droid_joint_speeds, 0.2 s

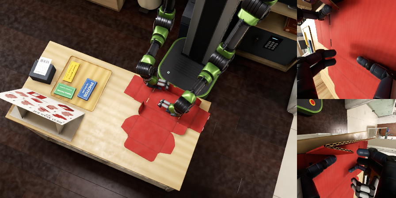R joints -10 11 88 12 -99 -91, 497 -12 815, -18 77 -62, -14 60 79, 44, tips 0 -31 129, 12 30 130, -12 30 130. L joints -8 23 71 4 -92 -81, 602 41 796, 1 -69 -72, 0 72 -69, 45, tips 0 32 129, 12 -30 130, -12 -30 130. Torso joints 613. Base. Camera 1128 228 2548, -28 -16 -95, -52 85 1

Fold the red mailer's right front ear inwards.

[0.00, 0.04, -0.05, 0.02, -0.02, -0.05, 0.64, 0.000, 0.000, 0.000, 0.000, 0.000, 0.000, 0.000, 0.000, 0.000, 0.00, 0.00, 0.00, 0.00, 0.00, 0.00, 0.53, 0.000, 0.000, 0.000, 0.000, 0.000, 0.000, 0.000, 0.000, 0.000, 0.000, 0.000, 0.000, 0.00]
